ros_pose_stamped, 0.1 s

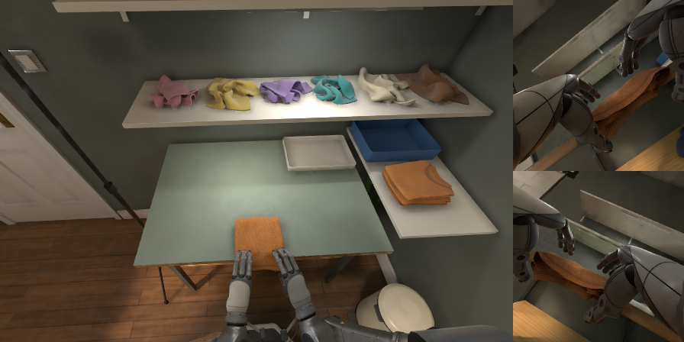R 382 -99 800, 82 29 -50, 49 10 86, 90, tips 10 -2 133, 25 104 135, 6 105 135, -12 105 131. L 386 18 800, 87 -7 -50, -49 11 -87, 90, tips 10 3 134, 25 -104 136, 7 -104 135, -12 -105 131. Base. Camera 130 -5 1624, 65 -4 -76, -6 -100 0
right_pose: {position: {x: 0.3822, y: -0.0993, z: 0.8001}, orientation: {x: 0.524, y: 0.689, z: 0.420, w: 0.272}}
right_gripper: {position: 0.0903}
right_thumb: {thumb_x: 0.0100, thumb_y: -0.0022, thumb_z: 0.1335}
right_index: {index_x: 0.0249, index_y: 0.1041, index_z: 0.1353}
right_middle: {middle_x: 0.0062, middle_y: 0.1045, middle_z: 0.1354}
right_ring: {ring_x: -0.0117, ring_y: 0.1048, ring_z: 0.1313}
left_pose: {position: {x: 0.3856, y: 0.0176, z: 0.8000}, orientation: {x: -0.564, y: 0.656, z: -0.357, w: 0.353}}
left_gripper: {position: 0.0904}
left_thumb: {thumb_x: 0.0099, thumb_y: 0.0026, thumb_z: 0.1339}
left_index: {index_x: 0.0250, index_y: -0.1038, index_z: 0.1359}
left_middle: {middle_x: 0.0068, middle_y: -0.1042, middle_z: 0.1354}
left_ring: {ring_x: -0.0116, ring_y: -0.1049, ring_z: 0.1312}
base: {forward: 0.0000, left: 0.0000, turn_left: 0.000}

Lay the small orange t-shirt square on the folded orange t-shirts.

right_pose: {position: {x: 0.3890, y: -0.0991, z: 0.8004}, orientation: {x: 0.524, y: 0.689, z: 0.420, w: 0.272}}
right_gripper: {position: 0.0907}
right_thumb: {thumb_x: 0.0101, thumb_y: -0.0025, thumb_z: 0.1342}
right_index: {index_x: 0.0248, index_y: 0.1041, index_z: 0.1352}
right_middle: {middle_x: 0.0062, middle_y: 0.1041, middle_z: 0.1352}
right_ring: {ring_x: -0.0117, ring_y: 0.1050, ring_z: 0.1312}
left_pose: {position: {x: 0.3914, y: 0.0179, z: 0.7994}, orientation: {x: -0.564, y: 0.656, z: -0.357, w: 0.353}}
left_gripper: {position: 0.0908}
left_thumb: {thumb_x: 0.0095, thumb_y: 0.0028, thumb_z: 0.1336}
left_index: {index_x: 0.0250, index_y: -0.1040, index_z: 0.1359}
left_middle: {middle_x: 0.0068, middle_y: -0.1043, middle_z: 0.1354}
left_ring: {ring_x: -0.0115, ring_y: -0.1050, ring_z: 0.1312}
